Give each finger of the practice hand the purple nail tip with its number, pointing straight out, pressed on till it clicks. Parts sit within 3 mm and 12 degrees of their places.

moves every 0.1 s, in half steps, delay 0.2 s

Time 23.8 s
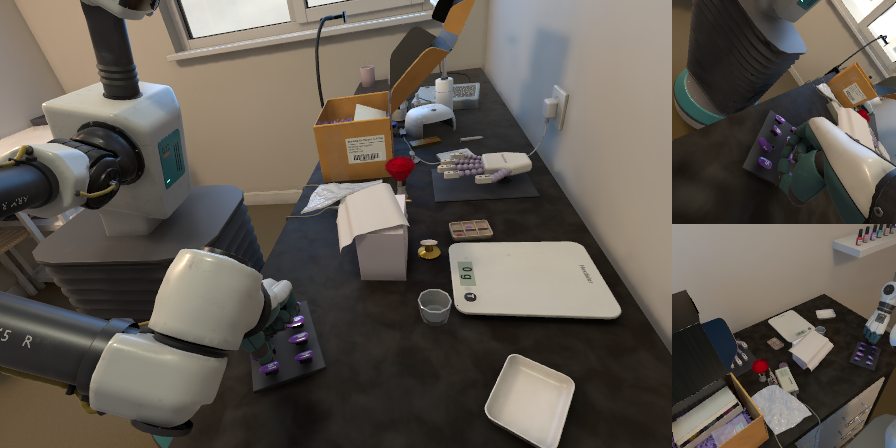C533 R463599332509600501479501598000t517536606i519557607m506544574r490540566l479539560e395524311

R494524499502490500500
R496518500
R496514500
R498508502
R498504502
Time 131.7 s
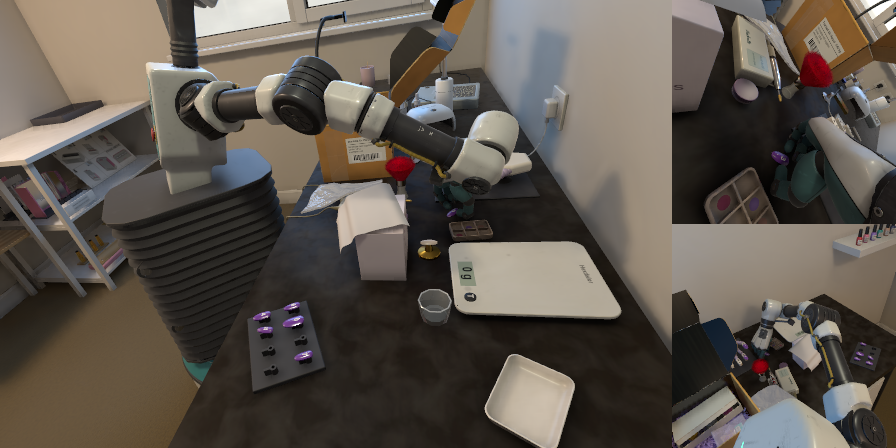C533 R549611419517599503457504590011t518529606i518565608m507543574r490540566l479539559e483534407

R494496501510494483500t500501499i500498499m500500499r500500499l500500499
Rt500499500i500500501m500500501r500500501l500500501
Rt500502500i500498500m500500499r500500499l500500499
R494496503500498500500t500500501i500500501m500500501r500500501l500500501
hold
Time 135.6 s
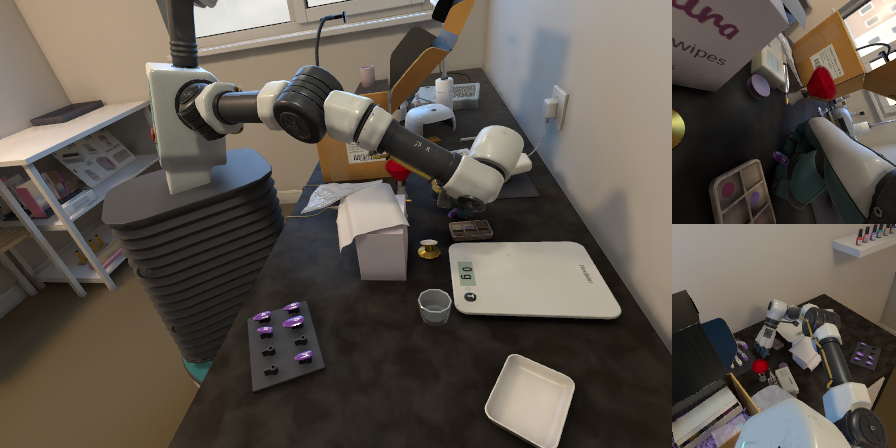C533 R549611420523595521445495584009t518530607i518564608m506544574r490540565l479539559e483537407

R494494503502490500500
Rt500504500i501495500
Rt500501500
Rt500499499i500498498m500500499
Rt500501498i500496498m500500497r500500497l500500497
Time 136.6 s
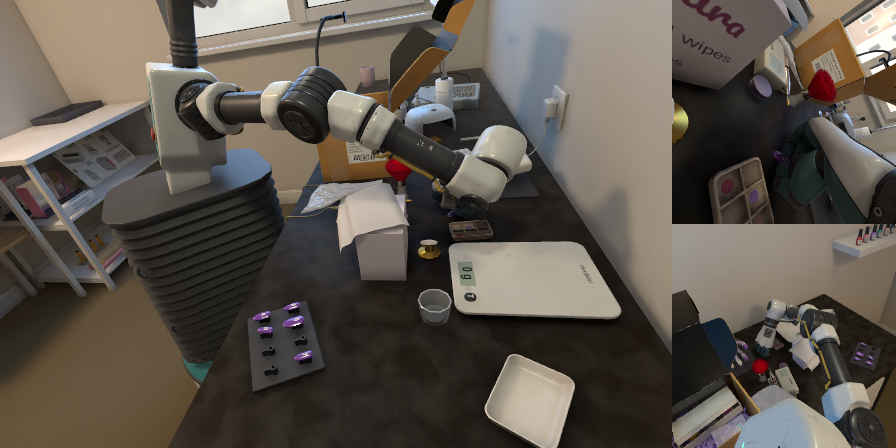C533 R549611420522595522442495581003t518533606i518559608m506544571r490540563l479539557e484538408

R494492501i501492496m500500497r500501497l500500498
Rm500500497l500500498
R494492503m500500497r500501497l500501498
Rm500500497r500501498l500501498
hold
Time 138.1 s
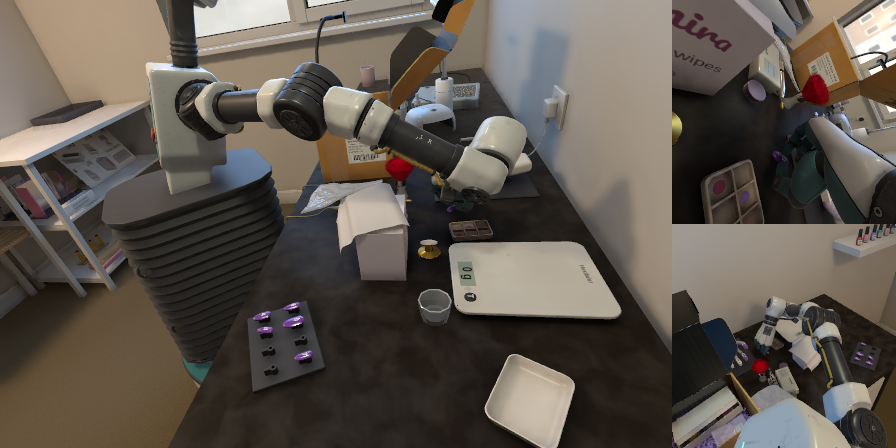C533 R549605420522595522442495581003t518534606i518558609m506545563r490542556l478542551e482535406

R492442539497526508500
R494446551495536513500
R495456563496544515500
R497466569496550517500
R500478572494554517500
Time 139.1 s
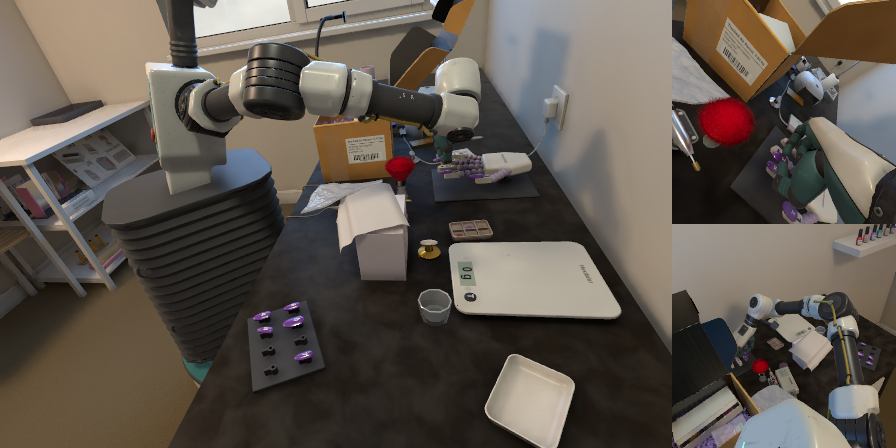C533 R549591446510599503502496600003t518534606i518558609m506545563r490542556l478542551e473525399

R502504520
R501500512
R498498504
hold
R496496500
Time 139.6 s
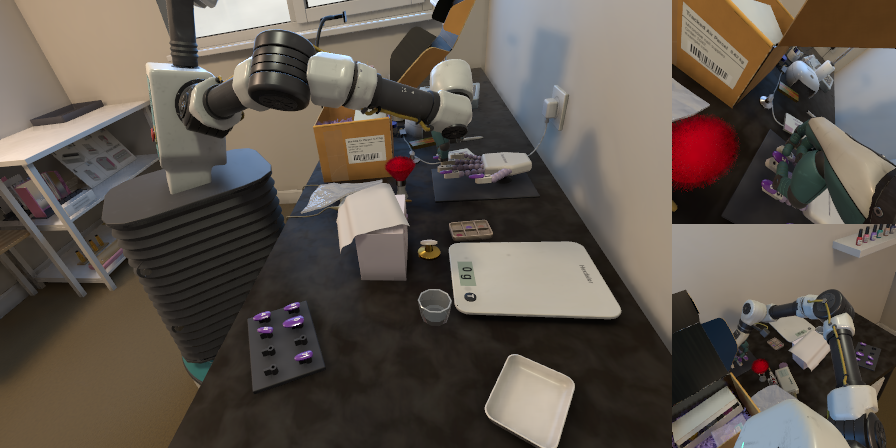C533 R550593452508600501512498599003t518534606i518558609m506545563r490542556l478542551e475522403

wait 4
R496504500
R496512500
R496516502502500502500
R496512502
R496506502
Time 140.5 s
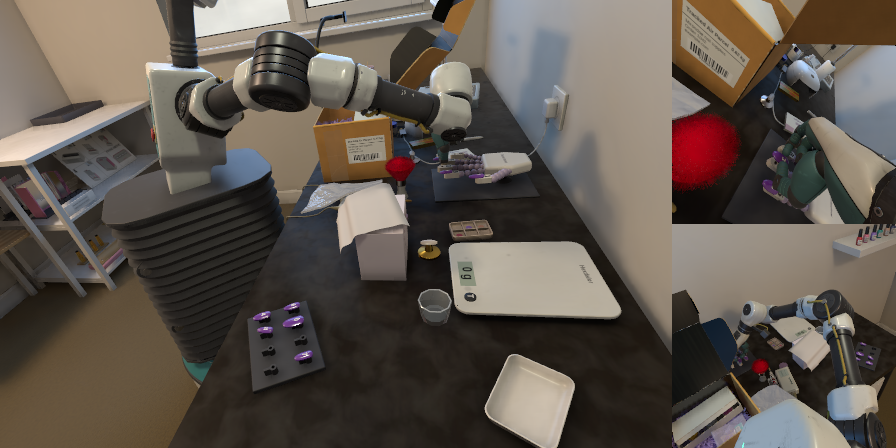C533 R550595452508600502512497599003t518534606i518558609m506545563r490542556l478542551e476523403

R496500500
hold
hold
R496496500
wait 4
R496498500498498500500t500508497i502491495r500501500
hold
R496502500
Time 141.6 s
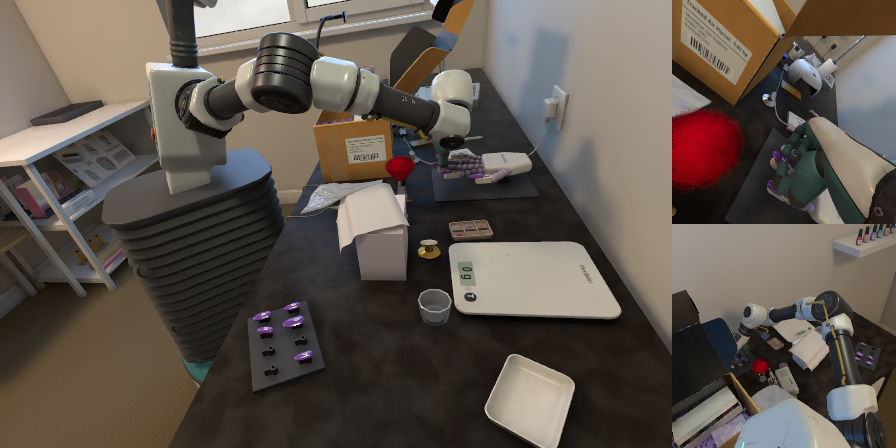C533 R550597452507600502512497599003t518534606i518558609m506545563r490542556l478542551e476524403

R496504500
hold
hold
hold
R496502500t499507497
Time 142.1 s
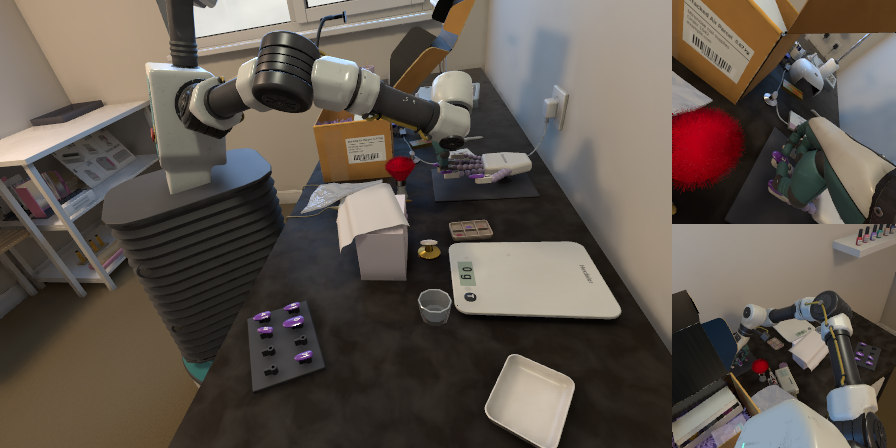C533 R550598452507600502511498599003t518534606i519559609m506545563r490543556l478542551e477523404

Rt499506497i501492495
R496504500
R498504500t499505498
R498504500i502493496
hold
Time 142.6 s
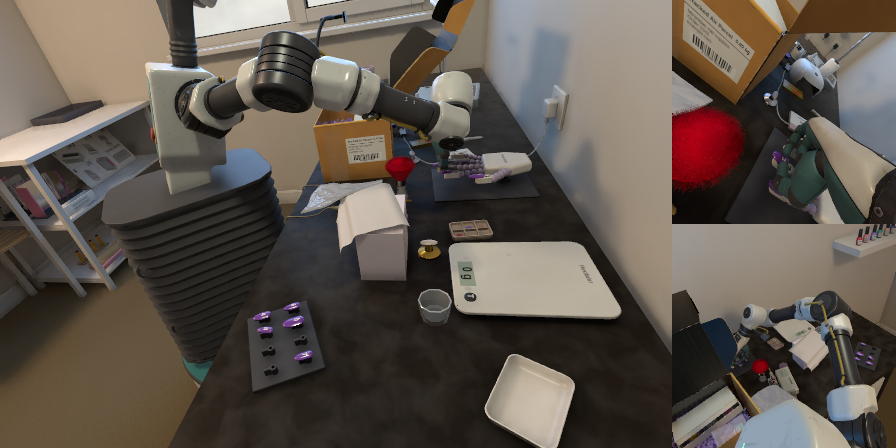C533 R550598452507600502511498599003t517534606i518559608m506545563r490543556l478542551e477524404

hold
R496504500
R496506500
R496508500
Rt500504499
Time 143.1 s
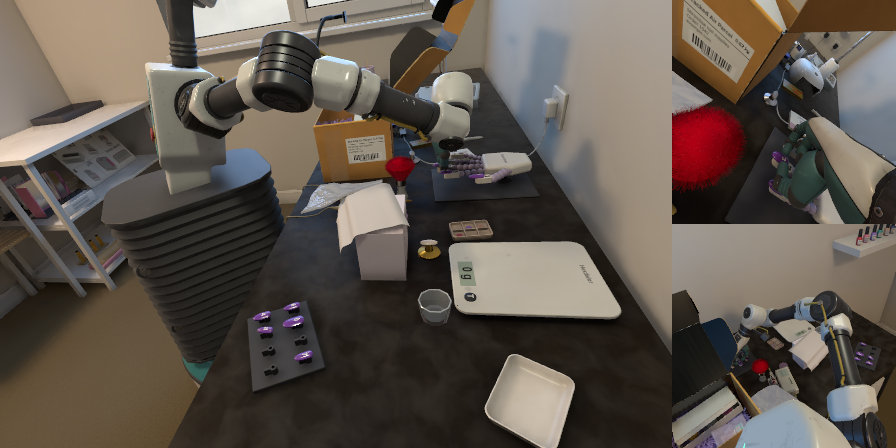C533 R550598452507600502511497599003t517534606i519559608m506545563r490543556l478542551e477524404

R498508500i500493497
hold
hold
R498508500t499503500i501494497m500500501l501500501
R498510500m500499502r500499501l501499501
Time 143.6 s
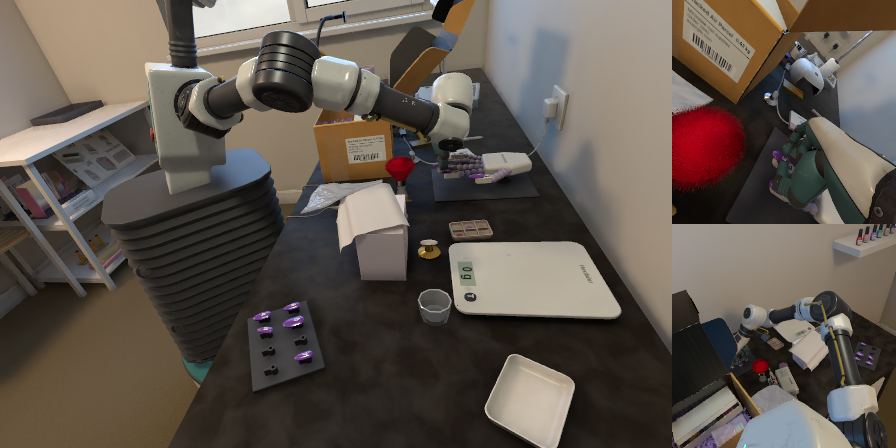C533 R550598452507600502511497599003t518534605i518559608m506545563r490543556l478542551e477524404

R498512500
hold
hold
R498510500m500500501r500500501l500500501
hold
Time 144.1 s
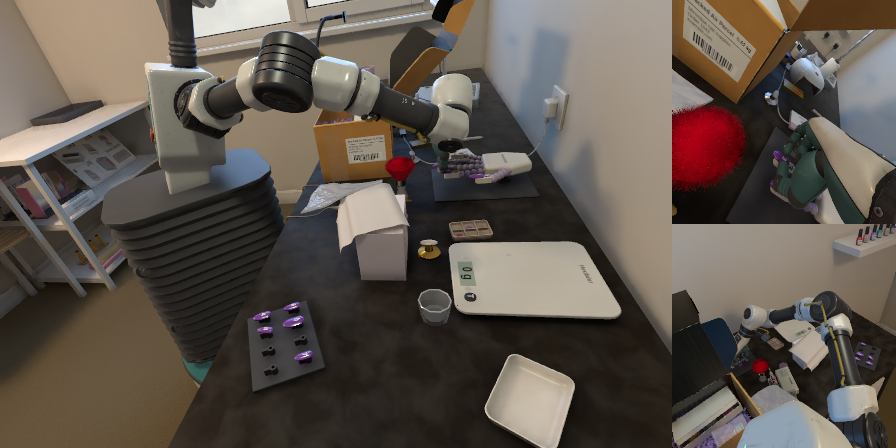C533 R550599452507600502511497599003t518534605i518559607m506544565r490542558l478541553e477524404

hold
R498512500498496502500
R498512500500494502500
R500514500500492504500
R500516498501492506500t500504500i501494499
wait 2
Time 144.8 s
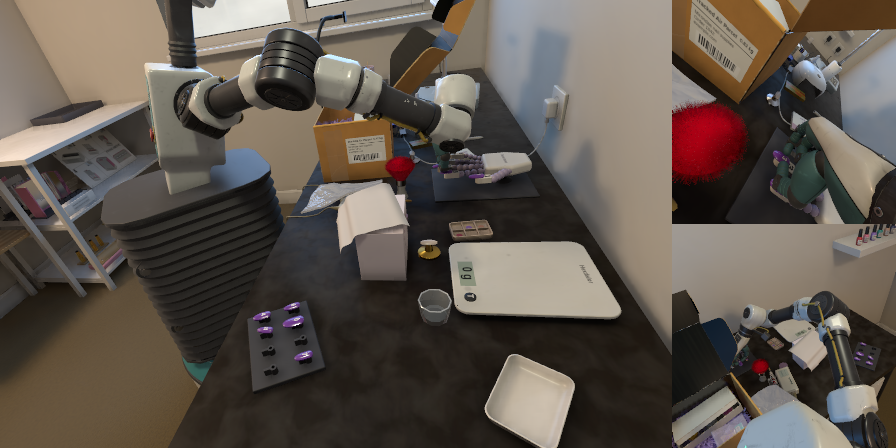C533 R550599452505600503506497600003t518534605i518559607m506544565r490542558l478541553e479523407

hold
hold
R498516498498500502500
R500518498
R500520498500500502500
R500520498500500502500
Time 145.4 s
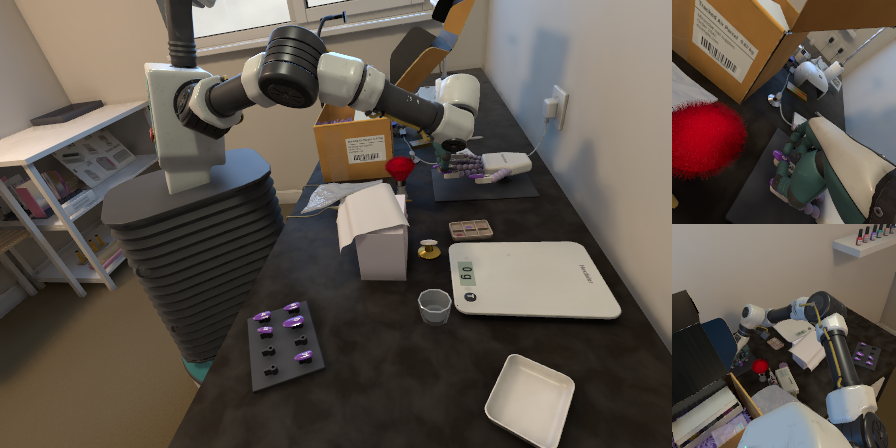C533 R550599452503600502506497600002t518534604i519559608m506544566r490542558l478541553e480523408

hold
hold
Rm500500501
R500520498496500500500r500500501l501500501
R500520498494500501500m500500502
R500520498492498503500r500499502l500499502
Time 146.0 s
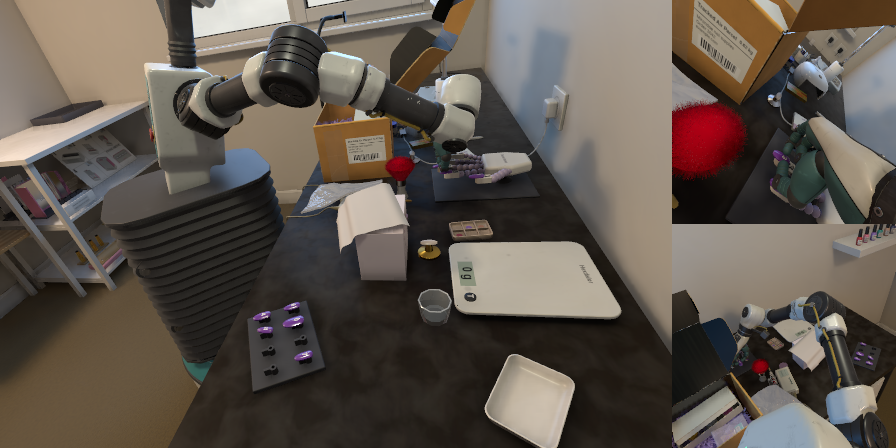C533 R550599452503600503506497600002t519534604i519559607m506544566r490542558l478541553e481523408

hold
hold
R500522496
R502522496498500504500
hold
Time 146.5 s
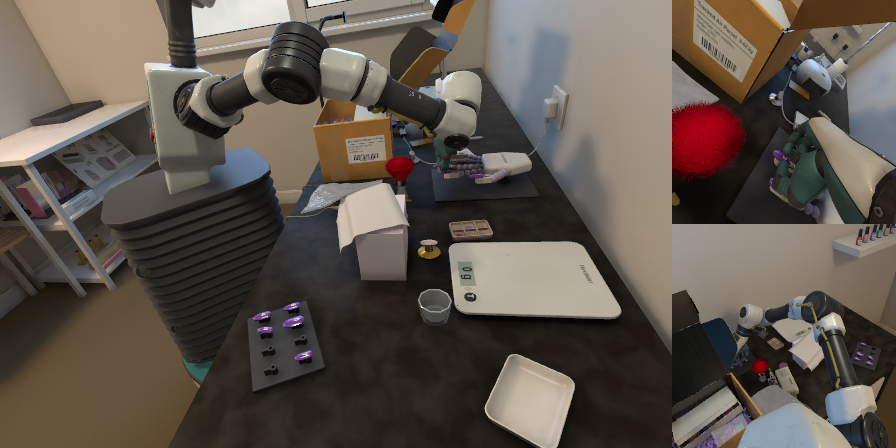C533 R550599452501600500505500600002t519535604i519559607m506544568r490541560l478540555e481522410

R502522496497500506500
hold
hold
R501522494
hold
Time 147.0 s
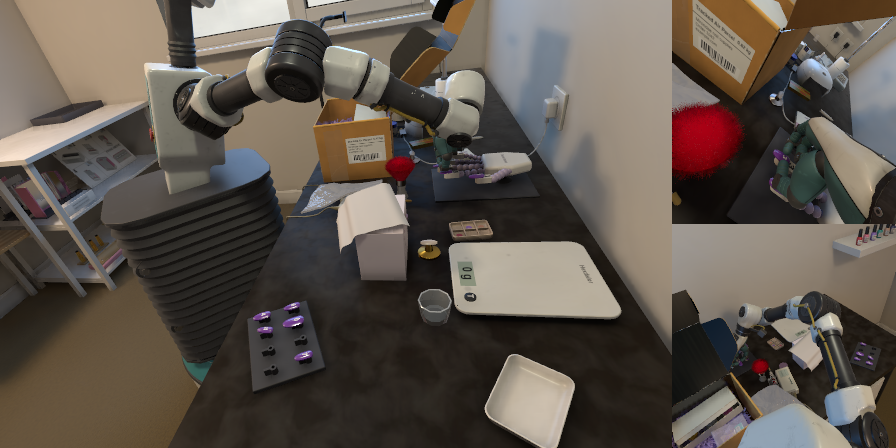C533 R550599452498600499505501600002t519535604i519560607m506544568r490541560l478540555e483522412

hold
R502522496
R502524496
hold
R500524498
hold
hold
R500524498
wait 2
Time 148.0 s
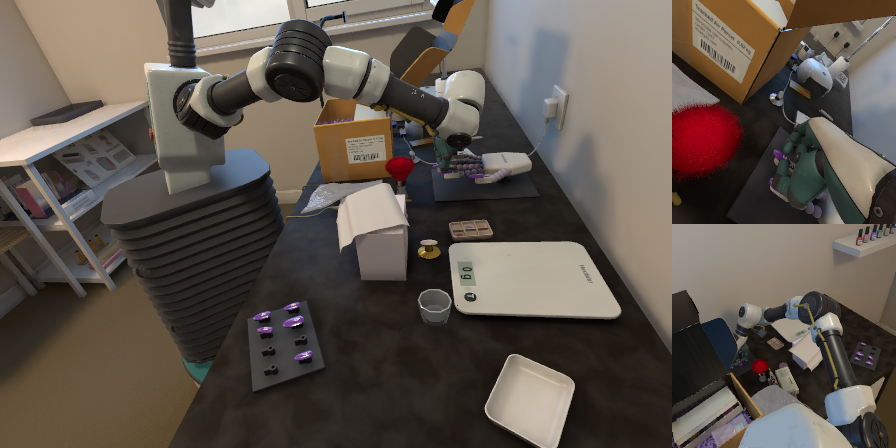C533 R550599452498600499506501600002t519535604i519560607m506544568r490541560l478540555e483522412

R500514500t499501500i500497499
R500506500t500501500i500499500
R500500502t500498501i500502500
R500494502t500497500
R498484502t499498500
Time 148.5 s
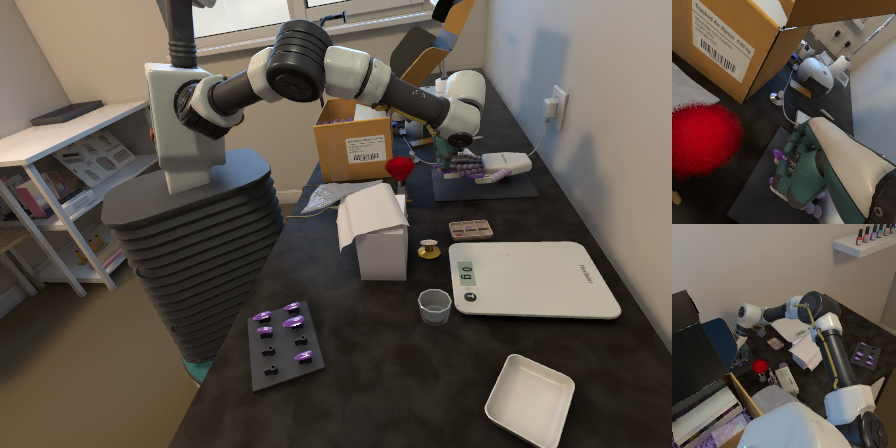C533 R550600452498600498505502600002t519535604i519560607m506544568r490541560l478540555e483522412

R496474502
R494460503
R494456501t499500501i499501501m500500503r500500502l500500502
R496468500t499499502m500499505
Ri499501501r500500503
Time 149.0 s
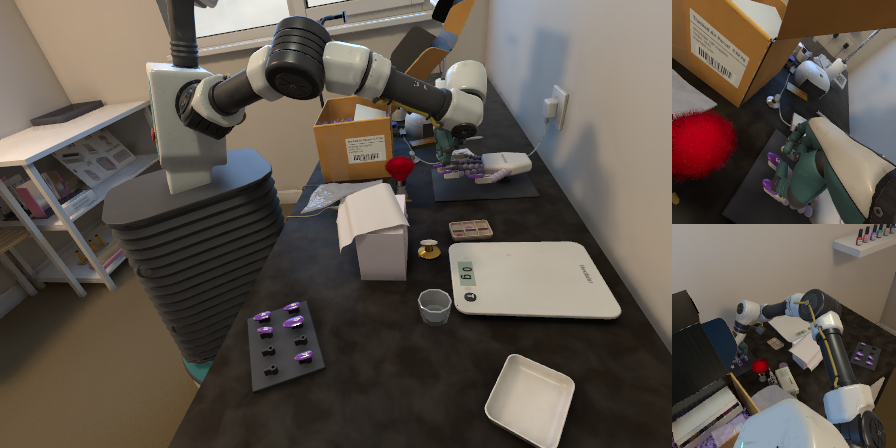C533 R551594452498600498505502600006t519532604i519561607m506544568r490541560l478540555e482520411

Ri500501500m500500503l501500502
Rm500500502r500500502
Rr500500502
Rl500500501
hold
R496498500r500499501l500499501
hold
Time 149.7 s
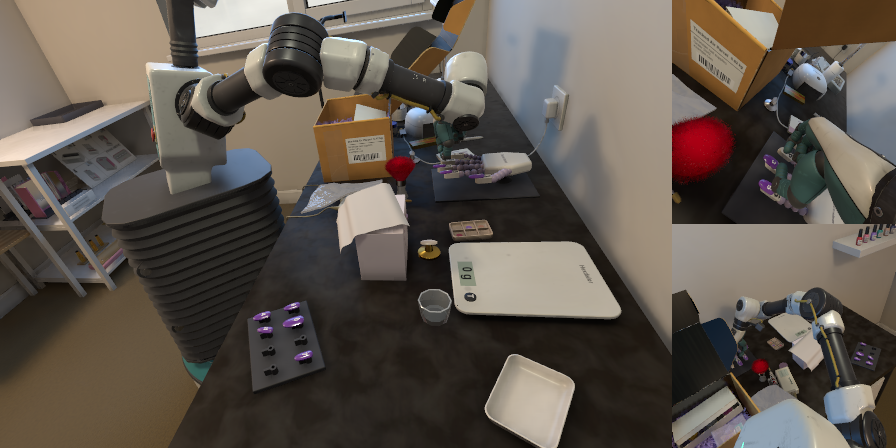C533 R551592452498600498506502600007t518531606i518563608m506543574r490540566l479539559e481519411

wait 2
R496492500502502500500t500498500i500502500
R494484497504502500500
R491476495506502499500
R489472495506500497500
R491470495506500497500
R491470493
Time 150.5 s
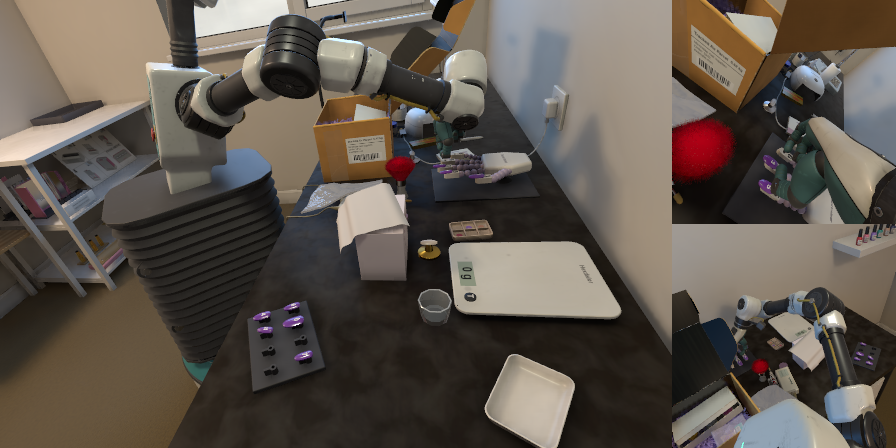C533 R550590452498600501507500600010t518530606i518565608m506543574r490540566l479539559e479519409

R491472493504500500500
R491474493504500498500
R491476493
R493476493502498498500
R493478493502496496500
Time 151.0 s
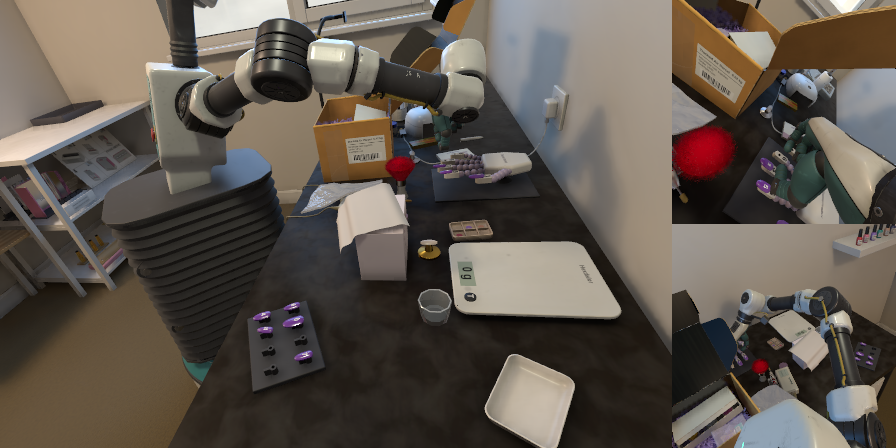C533 R549583450500600505506495600010t518529606i518565608m506543574r490540566l479539559e476520404

R495478492
R493480493500496496500
R495480492
R495482492498496496500
R497482492497496494500
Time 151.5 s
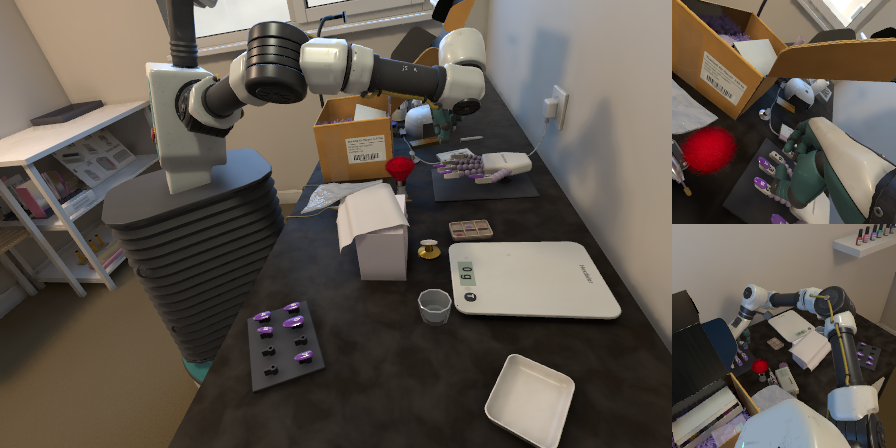C533 R548578448503600506503494600010t518529606i518565608m506543574r490540566l479539559e474519403

R497482492497494494500
R497484490496496496500
R499484490496496496500
R499486492495496494500
R499488494
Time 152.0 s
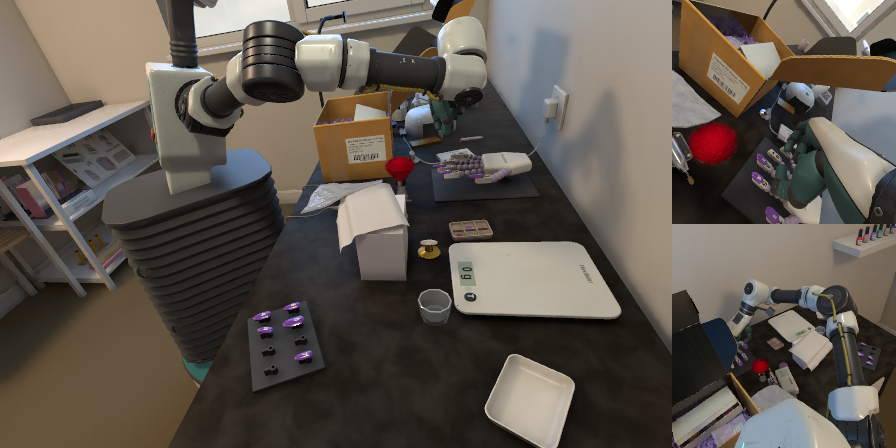C533 R548575445506600503500497600010t518529606i518565608m506543574r490540566l479539559e473518402

R498490496498496496500
hold
hold
hold
hold
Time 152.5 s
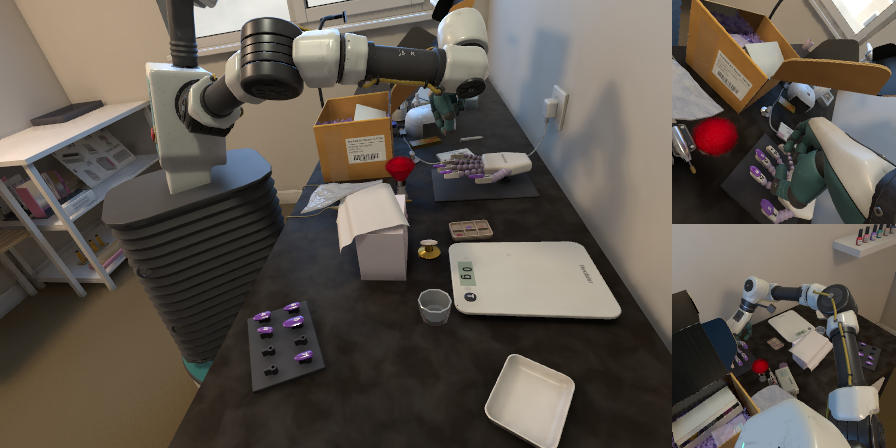C533 R549573444509600502497499600010t518529606i518565608m506543574r490540566l479539559e473518402

B498496493
B493490480
B488482464
B483476451
B480470440
B476467431
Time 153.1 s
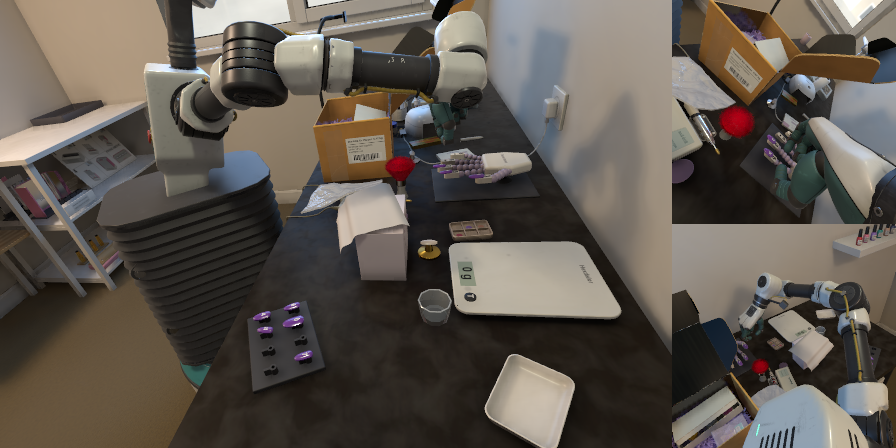C533 R545573427509600500504499600010t518529606i518565608m506543574r490540566l479539559e467518393

B474464425
B473463422
R494494503 B473463423
B474465426
B477468434
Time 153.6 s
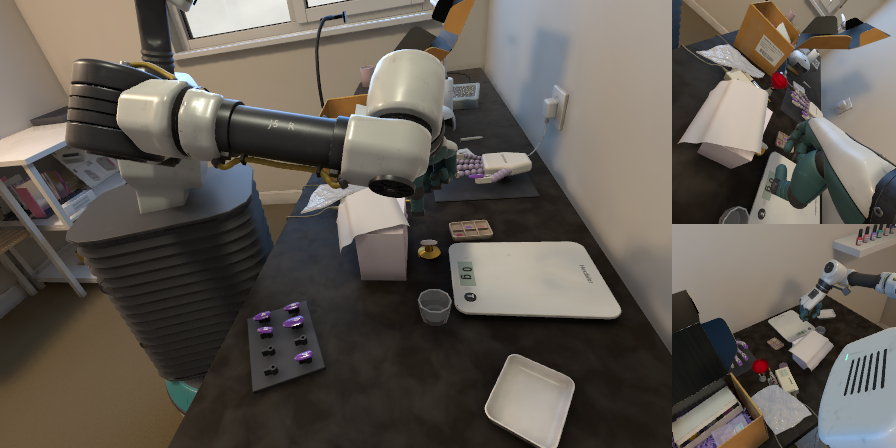C533 R516574359509600498532499595010t518529606i518565608m506543574r490540566l479539559e429518347

B481473443
B485479456
B490486470
B496493486
hold
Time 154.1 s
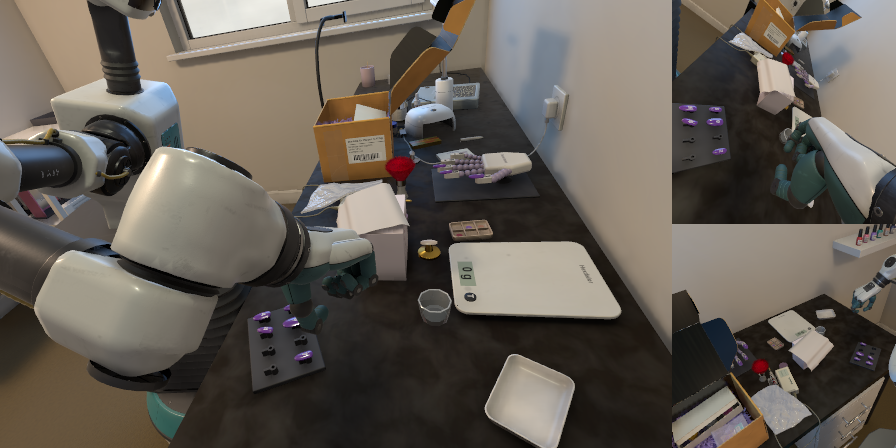C533 R486573321509600497549498587010t518529606i518565608m506543574r490540566l479539559e399518325

hold
hold
hold
R478490519500488498500
R464484542498472496500
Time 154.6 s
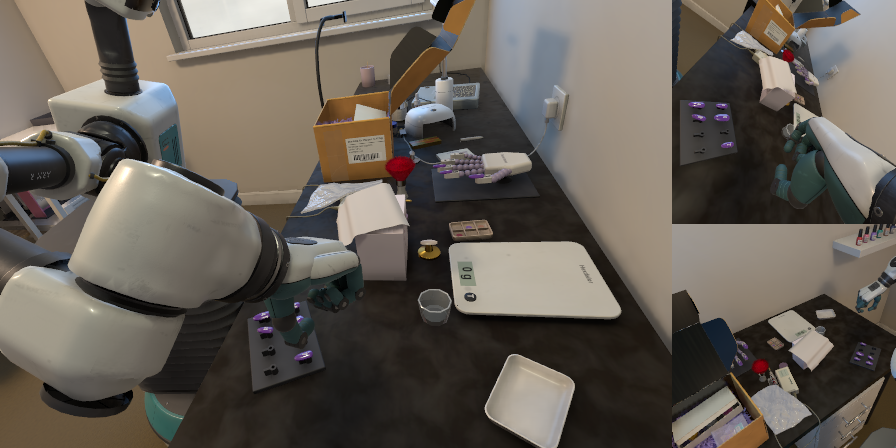C533 R486573320509600496549499587010t518529606i518565608m506543574r490540566l479539559e398518324

R452484562493456495500
R451492566490444497500
R455504563488438499500
R462516556488438503500
R471526549490438505500
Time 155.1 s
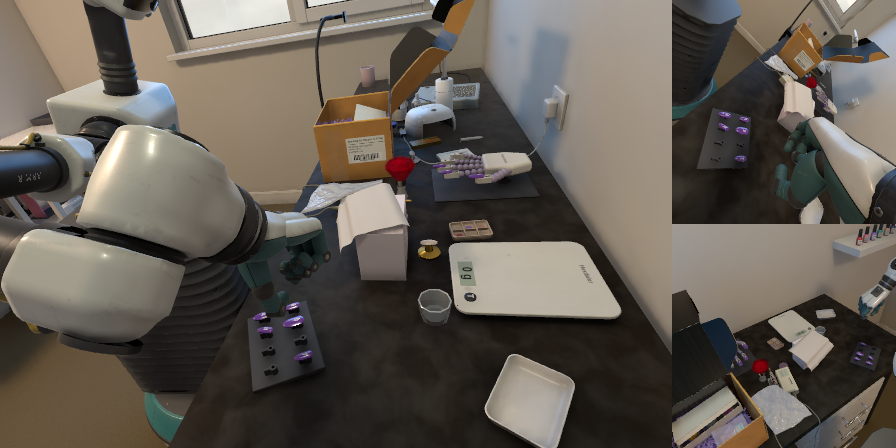C533 R476572333513599494513504599010t518529606i518565608m506543574r490540566l479539559e393518323

R475534547493438507500
R481540546497440508500
R485546546499442512500
R489554547504444514500
R490558551507446513500
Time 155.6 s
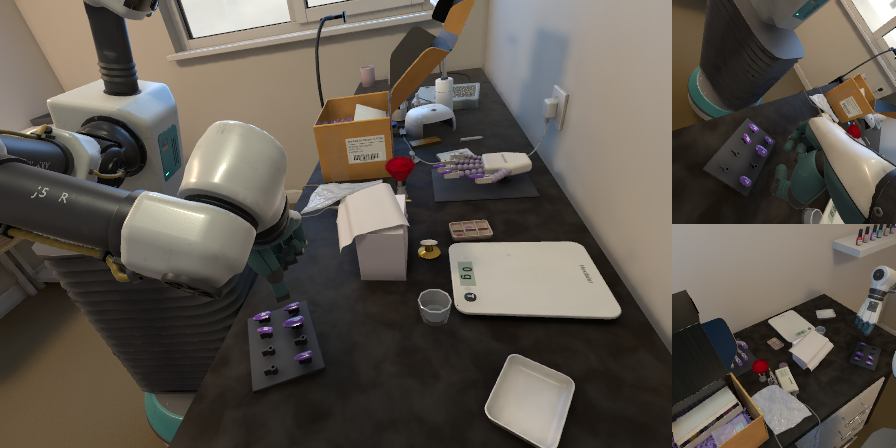C533 R470582344510599495460508591010t518529606i518565608m506543574r490540566l479539559e404510329

R490562553514448515500
R491558549513456513500
R492550541513466511500
R493534531509476507500
R494516517506488503500
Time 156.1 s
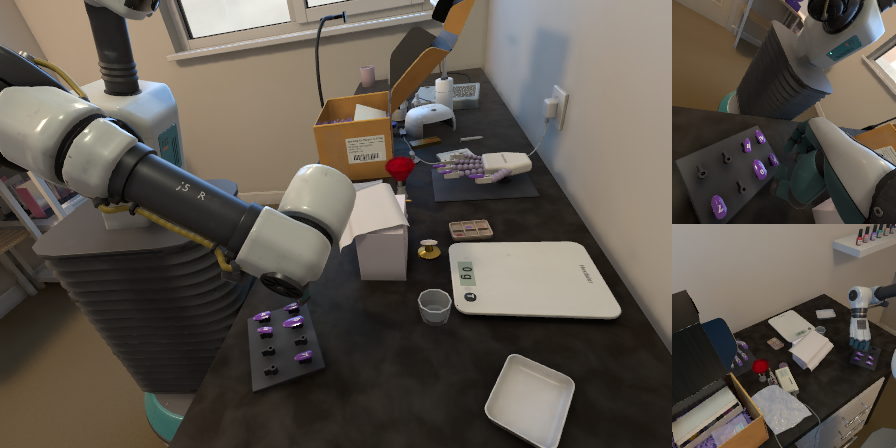C533 R468597357497600506427494568010t518529606i518565608m506543574r490540566l479539559e424509339

hold
hold
hold
hold
hold
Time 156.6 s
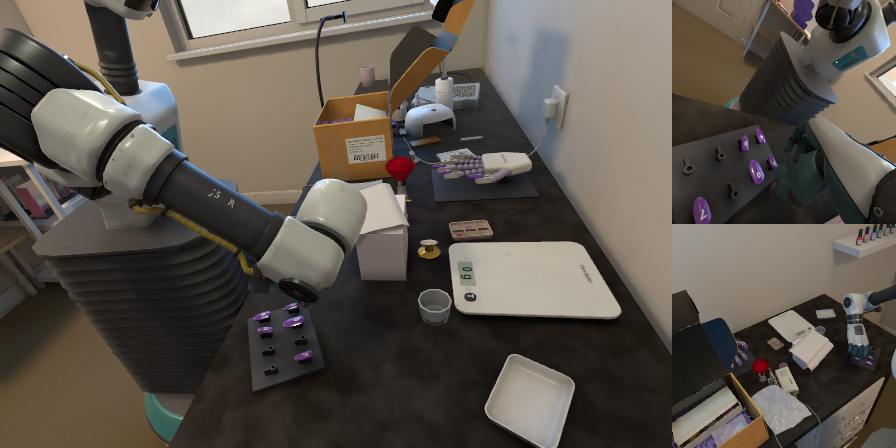C533 R467600359495599509423491564010t518529606i518565608m506543574r490540566l479539559e427510341

hold
hold
hold
R498496500
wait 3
R500508504498500500500
R500520504
R498528504498498500500
R498526504
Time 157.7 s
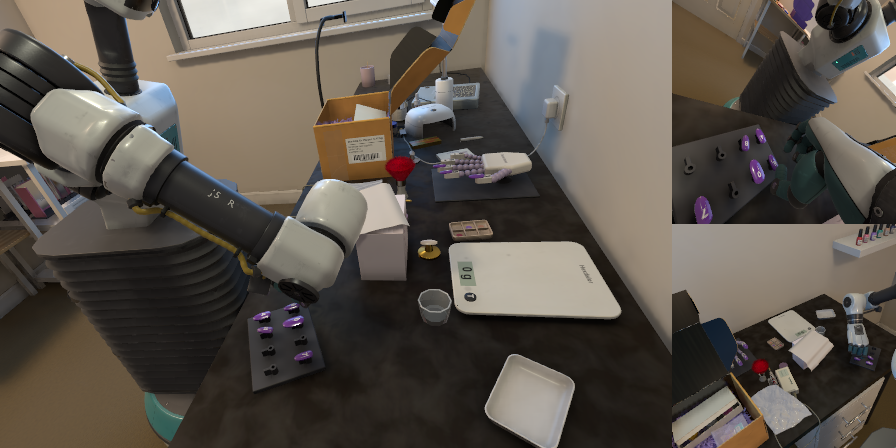C533 R467600359495600509423491564010t518529606i518565608m506543574r490540566l479539559e427510341

R498518504
R498510502
R498502502
hold
R498496502
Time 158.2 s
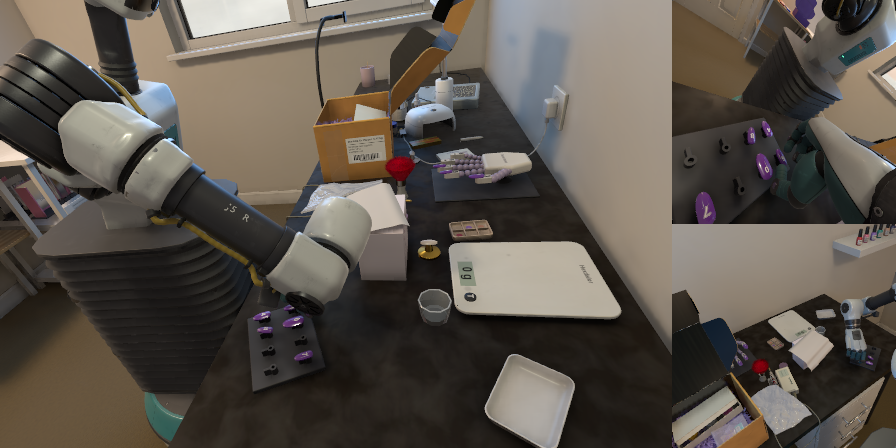C533 R467606359495600508423491563010t518529606i518565608m506543574r490540566l479539559e430512342

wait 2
Rt499505500i500495500
R498498502
Rt500504500i501495500
Rt500502500i500495500
Rt500496500i500495500
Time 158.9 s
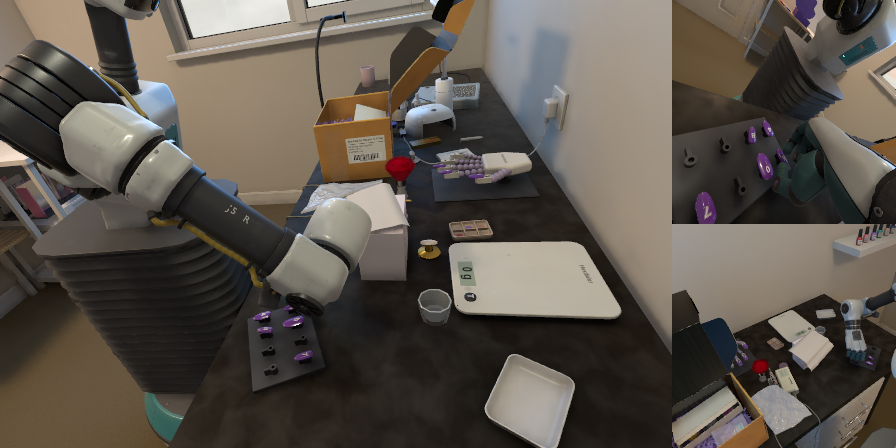C533 R467607359495600508423491563004t517533606i518561608m506543574r490540566l479539559e430512342

Ri500495500
Rt500499499i500499499
Rt501504499i501498498m500500498r500500497l500501498
Rm500500497l501500497
Rt501504499i501497498m500500497r500500497l501501497
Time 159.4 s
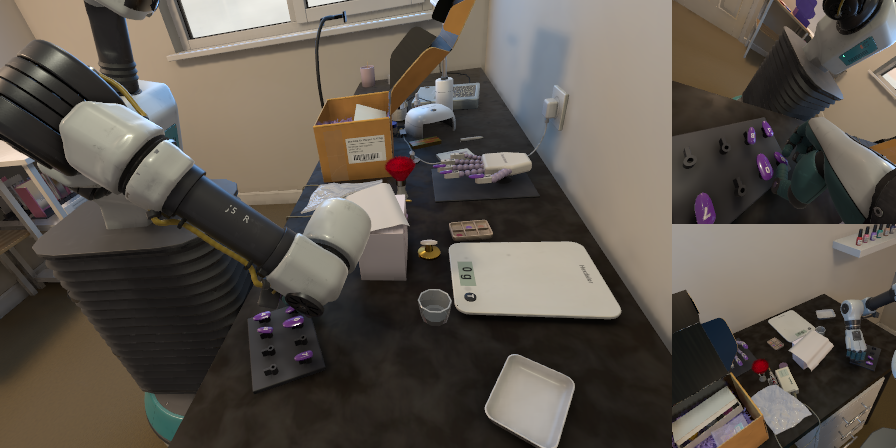C533 R467607359495600508423491563004t517531606i518557608m507543574r490540566l479539559e430512342

Rt500501500i500498499m500500497r500500497l501501498
Rm500500497l500501498
R498494500r499501498
Rm500501498
R498494502t500502499i501497499
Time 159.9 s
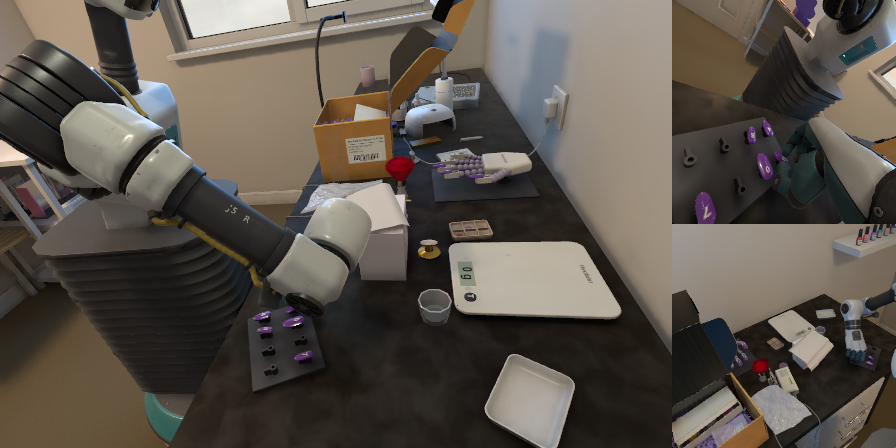C533 R467607359495600508423491563002t518534606i518557608m507543568r490540561l479540555e430512342

hold
Rm500500501
Ri500497499
hold
hold
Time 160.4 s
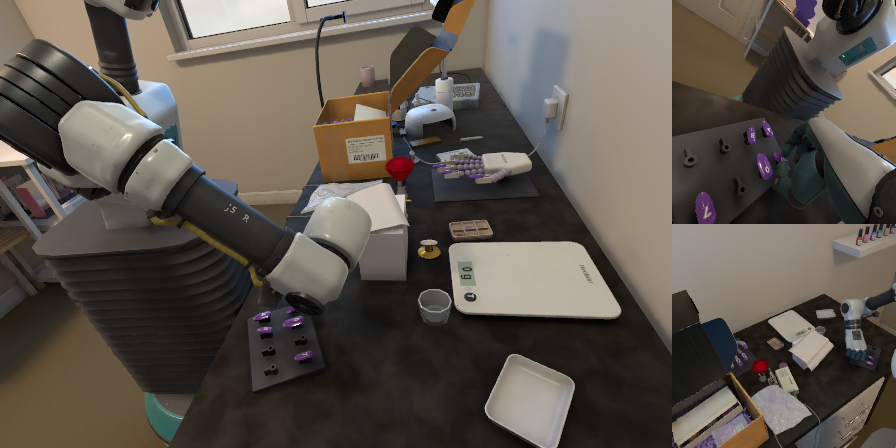C533 R467606359495600508423491563002t518534606i519557608m507544568r490541560l479540555e430512342

Rt500501499i500499499
R496498502t500500499i501500500
R496498502502502500500t500498500i500502500
R496498500504502502500t500497501i500503500
R498498500507500505500t500498501i499504500m500500501r500500501l500500501
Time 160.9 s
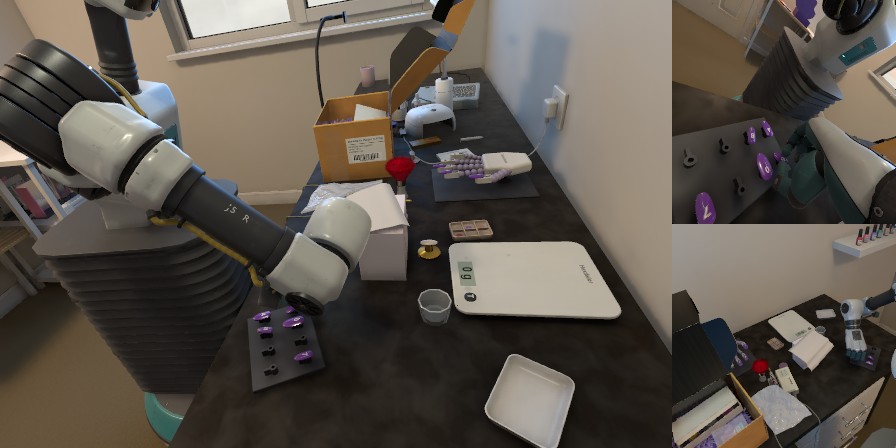C533 R467607359495600508423491563002t518534606i519557608m507544568r490541560l479540555e430512342

R500498502507500507500t500501500m500500503r500500502l500500502
Rt500501500m500500504r500499503
R498496502m500500504r500499503l500500502
Rr500500502l500500502
Rr500500502
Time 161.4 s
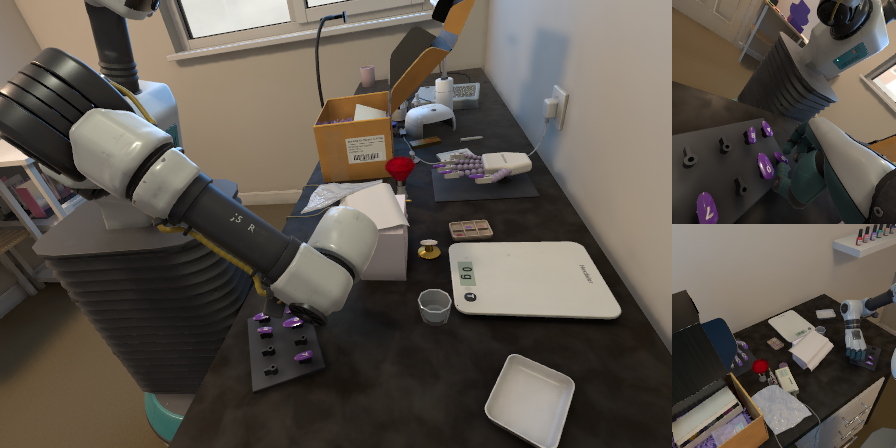C533 R467607359492599512424486563006t518532607i518562608m507544572r490540563l478540557e432514342

Rm500500501r500500502
Rl501499501
hold
hold
R498498500500500502500
R498498500500498502500
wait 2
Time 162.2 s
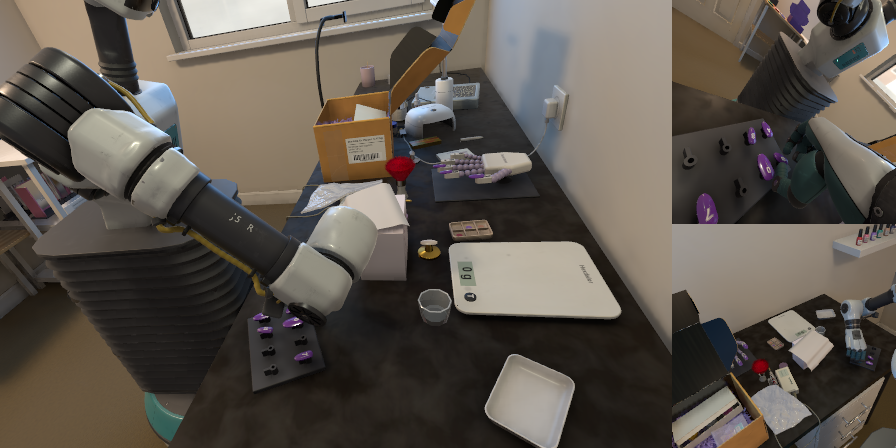C533 R467607359491599512424485563006t518532607i518562608m507544574r490540566l479539559e432514342

hold
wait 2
Rt500505500i501494500
hold
hold
R498498502t500499499i500499499
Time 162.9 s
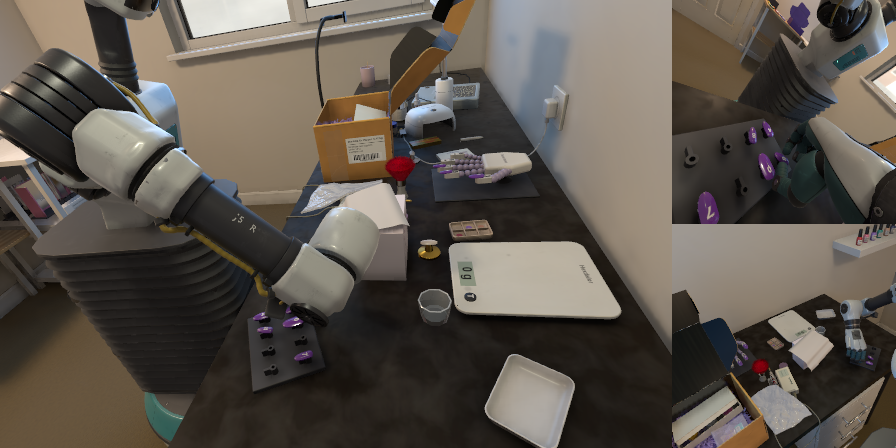C533 R467607359491599513423485562002t518534607i519559608m507544574r490540566l479539559e432514342

Rt500501497i500496497m500500499r500501499l500500499
Rt500502497m500500497r500500497l500500497
Rt500503498
Rm500500497r500500497
Rm500500497r500500497l501501498
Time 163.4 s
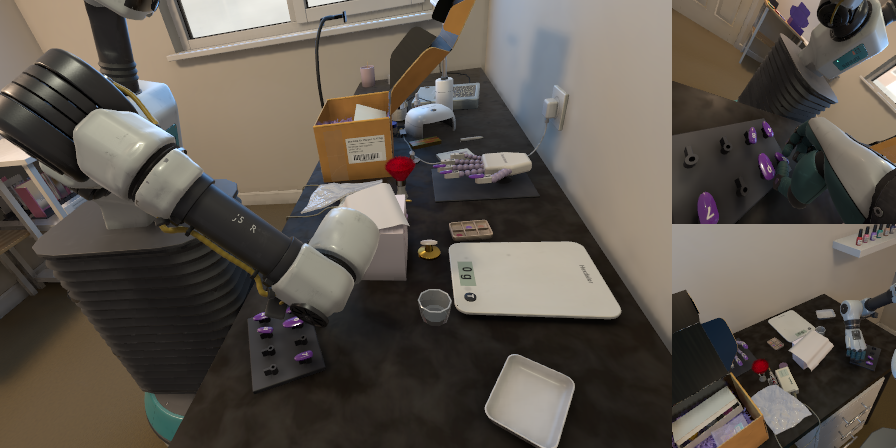C533 R467607359491599513423485562001t518535605i518558608m507544572r490540564l479539557e432515342

Rm500500497l501501498
Ri501496498m500500497r500501497l500501498
hold
Rm500500497l500501498
Rt501503499i501495497r500501498
R498496500t501505498i501493496m500501498
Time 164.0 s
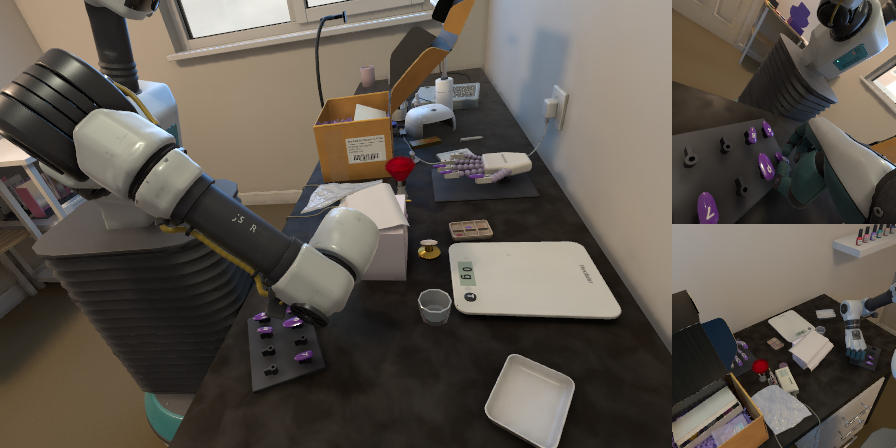C533 R467607359491599512423485562001t518535605i519558608m507544567r490541560l478541554e432515342

R498494500m500501498r500501498l500500499
R498492500t500503499i501495498l500500499
R498492502t500502500i501496498r500501499
Rm500500501
Rl500500501
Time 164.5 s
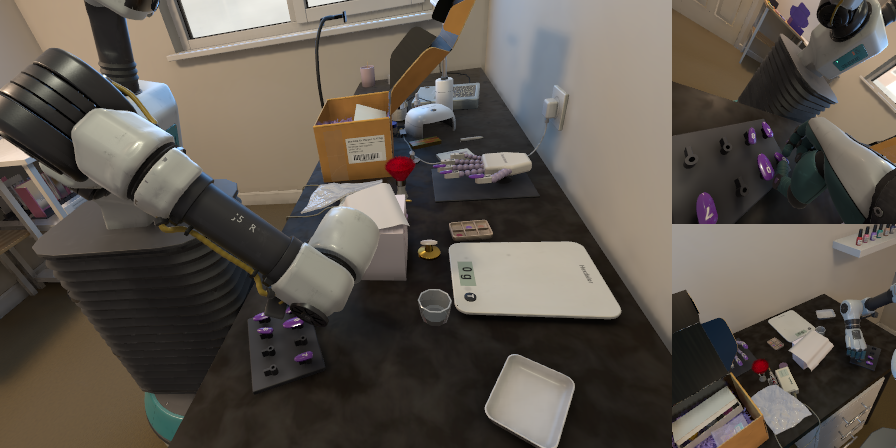C533 R467607359491599513423485562002t518535606i519557608m507545564r490542557l478541552e432514342

Rt500504499i501496498r500500501
hold
Rt500504498l501500500
Ri500495498m500500499r499500499
Rt500504498
